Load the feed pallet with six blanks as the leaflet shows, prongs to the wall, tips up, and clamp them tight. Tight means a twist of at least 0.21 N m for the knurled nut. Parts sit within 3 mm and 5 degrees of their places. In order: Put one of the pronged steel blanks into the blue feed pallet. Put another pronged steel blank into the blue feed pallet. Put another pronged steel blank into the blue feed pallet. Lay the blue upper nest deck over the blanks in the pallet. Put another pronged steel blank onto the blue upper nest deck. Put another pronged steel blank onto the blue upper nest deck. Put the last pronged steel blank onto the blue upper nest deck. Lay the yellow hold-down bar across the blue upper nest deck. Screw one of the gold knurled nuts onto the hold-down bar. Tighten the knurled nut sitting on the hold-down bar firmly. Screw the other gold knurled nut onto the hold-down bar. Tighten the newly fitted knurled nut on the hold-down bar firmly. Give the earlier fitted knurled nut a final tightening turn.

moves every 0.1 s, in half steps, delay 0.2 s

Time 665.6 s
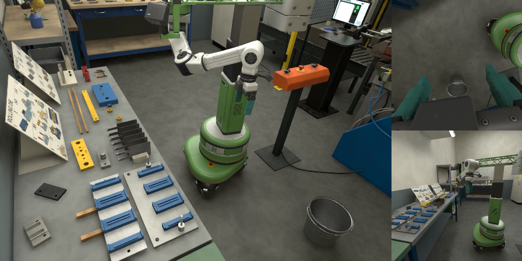C538 R558651487500600500471500596094e495624536

hold
E491500
E469500
E438500
E405500
E377500
E360500
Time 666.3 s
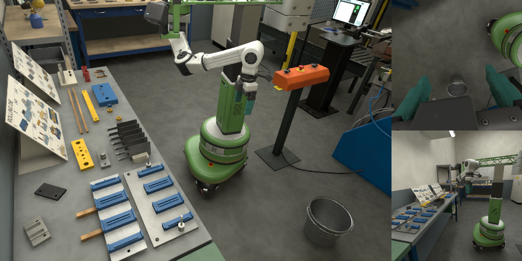C538 R558651487500600500471500596094e495624536

E355500
E362499
E381499
E411500
E447500
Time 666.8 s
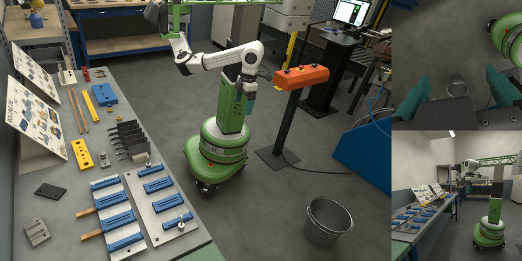C538 R558651487500600500471500596094e495624536

hold
hold
hold
hold
hold
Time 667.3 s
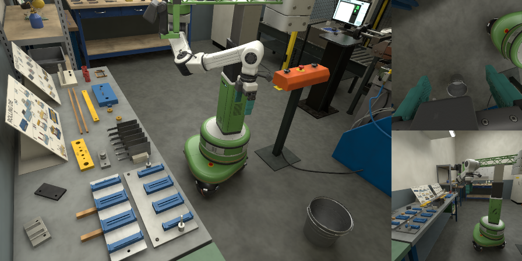C538 R558651487500600500471500596094e495624536

hold
R500498500
R500492500e500492500
R500478500e500480500
R500464500e500468500
R500456502e502462500
R500454502e502456500
R500454500e500454500
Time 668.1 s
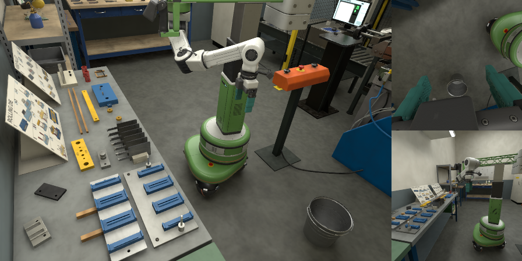C538 R558647487500600500471500596094e495620536

R500454500e500454500
R500452500e500454500
R500458500e500458500
R500460500e500458500
R500456500e500456500
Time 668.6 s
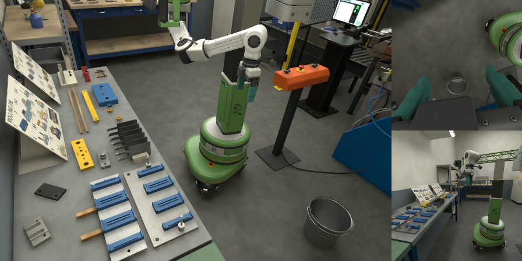C538 R558634487500600500471500596094e495608536

R500456500e500456500
R500456500e500456500
R500460502e498460500
R500472502e498468500
R500488500
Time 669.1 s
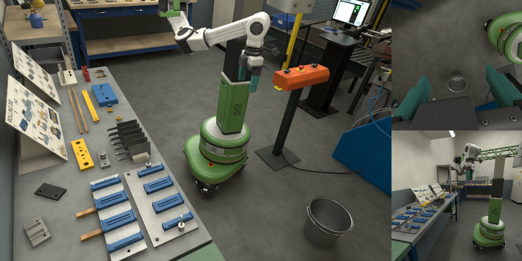C538 R558623487500600500471500596094e495596536

hold
hold
hold
hold
hold
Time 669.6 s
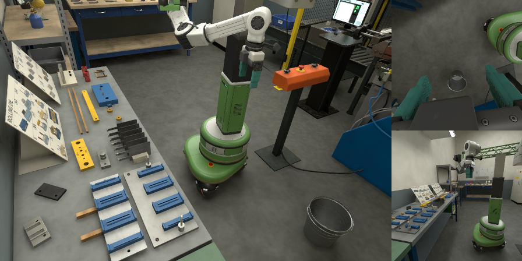C538 R558619487500600500471500596094e495592536

B500502500
B500505501
B499508502
B498511503
B498514503
B498518504
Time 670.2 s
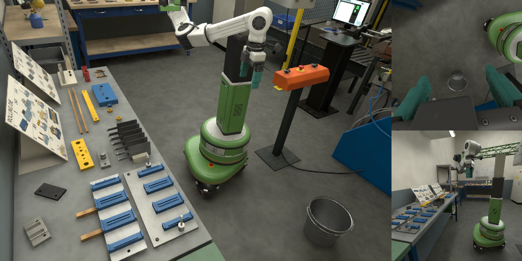C538 R559619485500600500471500596094e496592534

B498522505
B498525506
B497528507
B496530507
B496533508
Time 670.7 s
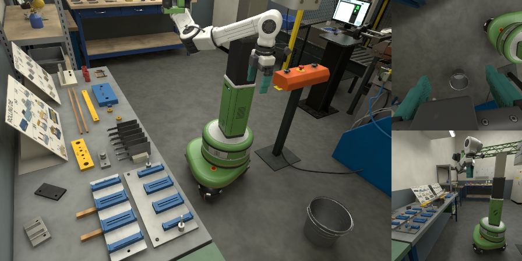C538 R566619476500600500469500595094e502592523

B496536508
B496538508
B496540509
B496541510
B495543510
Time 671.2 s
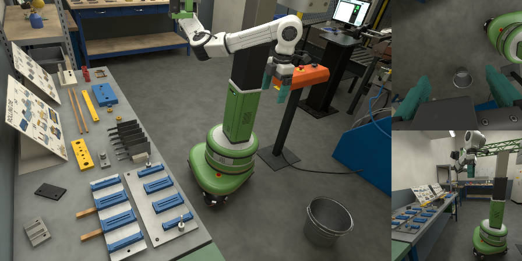C538 R579619459500600500466500594094e514592505

B495545511
B495546511
B495546511
B494547511
B494547511
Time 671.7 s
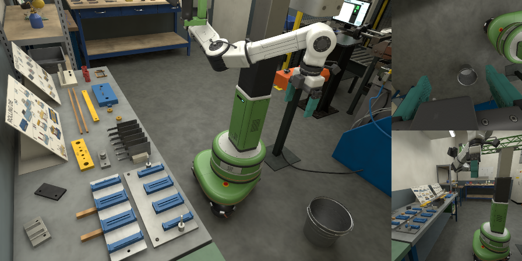C538 R596619438500600500463500593094e529592481

B495547511
B495547511
B495547511
B495546510
B495544510
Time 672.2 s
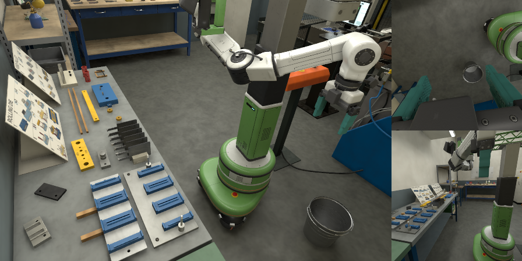C538 R615619416500600500459500591094e547592457

B495543510
B495542510
B496540509
B496538509
B496535509
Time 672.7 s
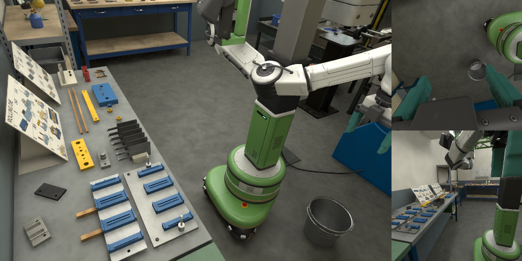C538 R635619397500600500455500589094e564592434

B496533508
B497530507
B497527506
B497525506
B498522505
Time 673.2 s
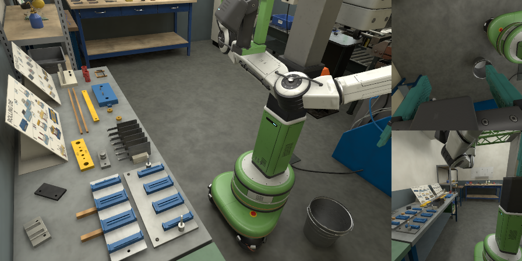C538 R650619382500600500453500588094e578592417

B498518504
B498515503
B499512503
B499508502
B499504501
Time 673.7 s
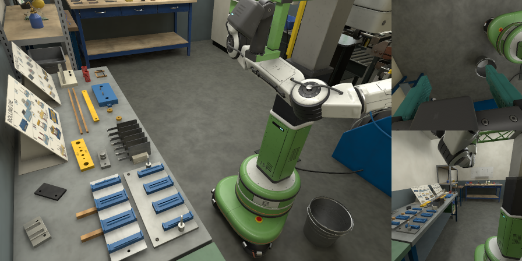C538 R659619373500600500451500587094e587592407

hold
hold
hold
hold
hold
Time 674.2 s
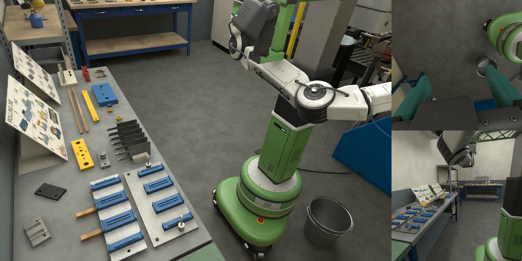C538 R661619372500600500451500587094e589592405

R500500502
R503504505502496498500
R506508510505492495500
R509514516508486493500
R512518521510482490500e499528504
R515522526515478487500e501534506
R517526532516474483500e499540506
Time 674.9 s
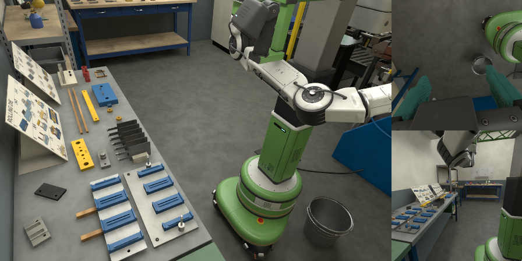C538 R663621374503600504444498583094e588594406

R519528537516470481500e496542507
R518528541519466478500e494548511
R519528543521464472500e493554513
R517528545519464467500e491560514
R516526547521462462500e490564518
